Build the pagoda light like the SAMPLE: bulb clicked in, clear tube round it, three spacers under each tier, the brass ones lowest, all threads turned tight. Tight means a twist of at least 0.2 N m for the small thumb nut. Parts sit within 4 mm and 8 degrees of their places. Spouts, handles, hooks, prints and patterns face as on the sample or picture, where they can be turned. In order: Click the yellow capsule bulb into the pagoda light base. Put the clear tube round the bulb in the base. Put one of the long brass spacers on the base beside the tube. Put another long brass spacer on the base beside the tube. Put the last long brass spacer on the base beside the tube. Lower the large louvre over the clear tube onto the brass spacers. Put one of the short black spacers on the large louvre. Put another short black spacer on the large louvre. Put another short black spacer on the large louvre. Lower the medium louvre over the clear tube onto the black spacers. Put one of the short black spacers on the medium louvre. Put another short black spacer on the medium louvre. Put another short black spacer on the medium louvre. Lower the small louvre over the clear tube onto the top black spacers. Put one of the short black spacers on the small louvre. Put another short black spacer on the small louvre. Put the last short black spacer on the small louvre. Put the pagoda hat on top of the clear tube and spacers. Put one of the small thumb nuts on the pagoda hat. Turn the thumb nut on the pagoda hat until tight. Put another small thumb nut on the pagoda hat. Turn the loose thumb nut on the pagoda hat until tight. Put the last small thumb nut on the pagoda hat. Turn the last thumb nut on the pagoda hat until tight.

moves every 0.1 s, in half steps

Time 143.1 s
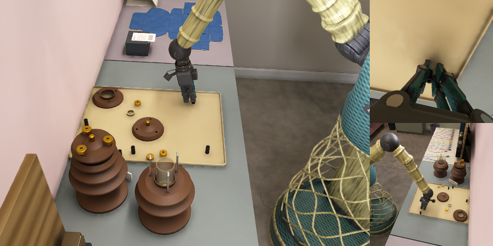C544 R517733536522598498510500599013e564573530

hold
hold
R502500498500500500495
hold
hold
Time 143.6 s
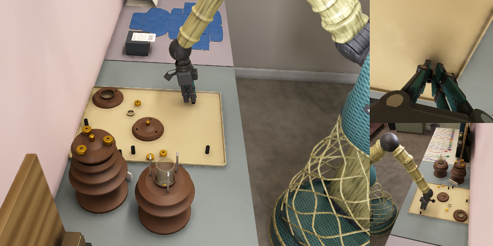C544 R517733536522598498510500599013e564573530

hold
R500484500
R498464498
R497436485500502500500
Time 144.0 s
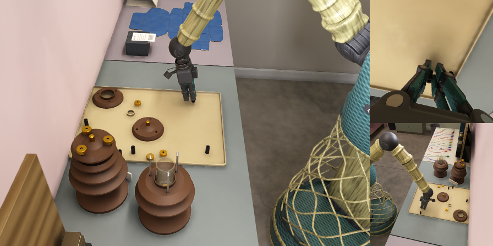C544 R517730536521598497510501599013e566570530

R495416471
R488410453502502500500
R484414436500504498500
R480422425500504498500
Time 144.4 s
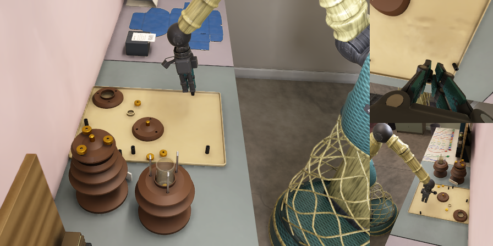C544 R514712526521598497513500599013e576560523

R475430418500504500500
R476436414500504500500
R474440410498504500500
R475444408498506500500
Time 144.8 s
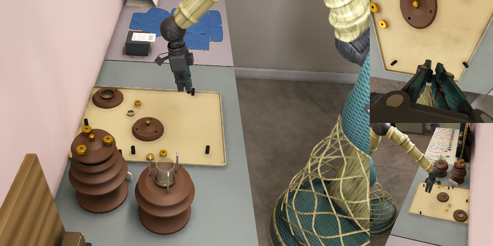C544 R509697508521598497516500599013e582556512

R473448407500506500500
R473452407500506500500
R473454403
R473458403498506500500
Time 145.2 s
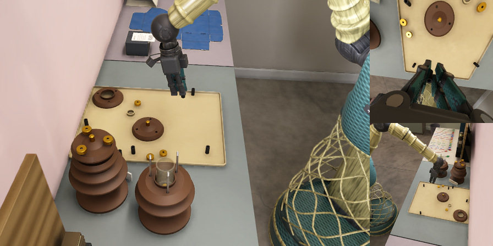C544 R503686487521598497519499598013e585556500

R473460403498506500500
R471462403500506502500
R472462401500506502500
R474464399498504500500
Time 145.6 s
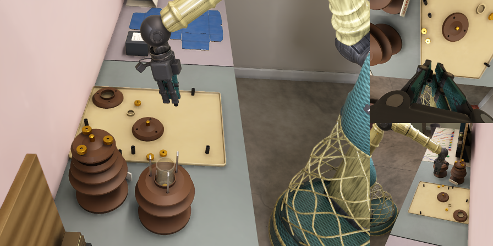C544 R497677466521598496524499597013e586559489

R472466399498504500500
R470470401500506500500
R470472399500506500500
R473474397498504502500
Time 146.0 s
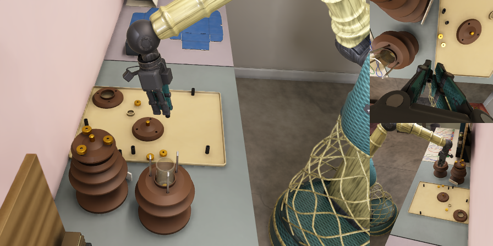C544 R490670444521598495528499596013e584566479

R472476399498504502500
R471478397498504500500e481552448
R471484397498504500500e479558449
R472494399500504502500
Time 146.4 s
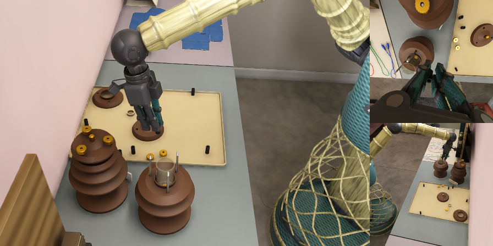C544 R484665421521598494530499595013e580577468

R474502410
R484516442
R492524476498502500500
R497516495
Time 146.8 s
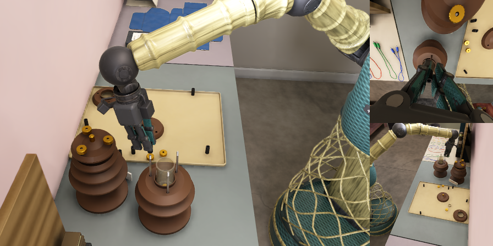C544 R480668408520598494532499595013e575587461

R500506500
hold
hold
hold
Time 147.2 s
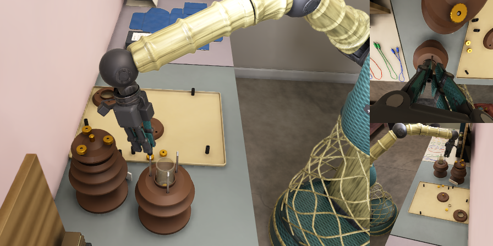C544 R480669408520598493532500595013e575587461

hold
R500502500
R500506498
R500510498500500502500
R502508500
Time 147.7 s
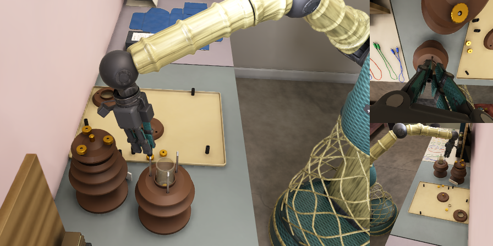C544 R480670408520598493532500595013e575588461

R502506500
R502506500
R500508498
R500508498
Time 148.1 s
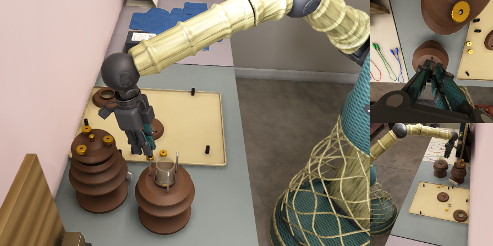C544 R480672408520598493532500595013e575588461

R500506500
hold
hold
R502508500
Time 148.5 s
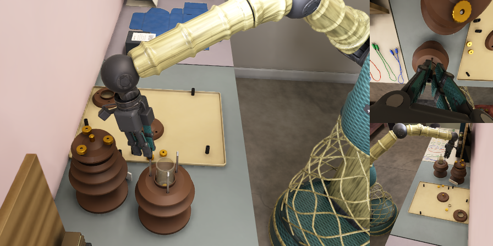C544 R480673408519598493532500595013e575588461

R502522500
R500544500
R500562500
R500570500
